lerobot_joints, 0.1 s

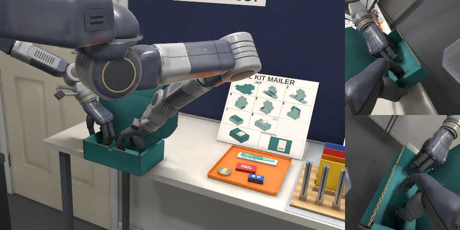R joints 32 89 -126 93 119 -21 -49, 427 -43 817, 4 0 -100, 11 99 1, 49, tips 15 22 123, 24 89 125, 6 83 125, -10 40 64, -21 39 58. L joints 41 87 -118 91 121 -40 -62, 432 96 838, 1 4 -100, 2 100 4, 21, tips 15 -35 123, 23 -71 125, 6 -71 124, -10 -42 61, -22 -40 56. Torso joints 572. Base. Camera -469 -616 1344, 85 41 -33, 45 -89 5
{"right_j1.pos": 32.1, "right_j2.pos": 89.0, "right_j3.pos": -126.2, "right_j4.pos": 93.1, "right_j5.pos": 119.0, "right_j6.pos": -20.9, "right_j7.pos": -48.9, "right_grip.pos": 51, "right_thumb_x.pos": 15.0, "right_thumb_y.pos": 21.6, "right_thumb_z.pos": 122.9, "right_index_x.pos": 24.3, "right_index_y.pos": 88.9, "right_index_z.pos": 125.0, "right_middle_x.pos": 5.9, "right_middle_y.pos": 82.7, "right_middle_z.pos": 124.7, "right_ring_x.pos": -9.9, "right_ring_y.pos": 40.1, "right_ring_z.pos": 64.3, "right_little_x.pos": -21.4, "right_little_y.pos": 39.3, "right_little_z.pos": 58.1, "left_j1.pos": 40.9, "left_j2.pos": 87.3, "left_j3.pos": -117.5, "left_j4.pos": 90.6, "left_j5.pos": 121.1, "left_j6.pos": -39.7, "left_j7.pos": -62.5, "left_grip.pos": 22, "left_thumb_x.pos": 14.9, "left_thumb_y.pos": -35.4, "left_thumb_z.pos": 122.9, "left_index_x.pos": 23.1, "left_index_y.pos": -71.4, "left_index_z.pos": 124.5, "left_middle_x.pos": 6.5, "left_middle_y.pos": -71.5, "left_middle_z.pos": 123.9, "left_ring_x.pos": -10.3, "left_ring_y.pos": -42.0, "left_ring_z.pos": 61.0, "left_little_x.pos": -21.6, "left_little_y.pos": -39.8, "left_little_z.pos": 55.8, "t1.pos": 571.9, "forward.pos": 0.0, "left.pos": 0.0, "turn_left.pos": 0.0}

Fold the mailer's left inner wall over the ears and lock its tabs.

{"right_j1.pos": 31.2, "right_j2.pos": 88.4, "right_j3.pos": -128.0, "right_j4.pos": 91.9, "right_j5.pos": 118.1, "right_j6.pos": -20.7, "right_j7.pos": -48.7, "right_grip.pos": 60, "right_thumb_x.pos": 14.7, "right_thumb_y.pos": 10.3, "right_thumb_z.pos": 124.3, "right_index_x.pos": 23.9, "right_index_y.pos": 83.4, "right_index_z.pos": 125.6, "right_middle_x.pos": 6.0, "right_middle_y.pos": 83.2, "right_middle_z.pos": 124.8, "right_ring_x.pos": -10.0, "right_ring_y.pos": 40.0, "right_ring_z.pos": 64.4, "right_little_x.pos": -21.1, "right_little_y.pos": 39.3, "right_little_z.pos": 58.2, "left_j1.pos": 44.6, "left_j2.pos": 83.7, "left_j3.pos": -115.3, "left_j4.pos": 89.9, "left_j5.pos": 122.7, "left_j6.pos": -41.1, "left_j7.pos": -67.6, "left_grip.pos": 3, "left_thumb_x.pos": 16.9, "left_thumb_y.pos": -50.3, "left_thumb_z.pos": 118.0, "left_index_x.pos": 22.9, "left_index_y.pos": -66.1, "left_index_z.pos": 124.1, "left_middle_x.pos": 6.0, "left_middle_y.pos": -66.9, "left_middle_z.pos": 122.9, "left_ring_x.pos": -10.2, "left_ring_y.pos": -41.4, "left_ring_z.pos": 61.2, "left_little_x.pos": -21.0, "left_little_y.pos": -39.8, "left_little_z.pos": 55.3, "t1.pos": 570.8, "forward.pos": 0.0, "left.pos": 0.1, "turn_left.pos": 0.0}
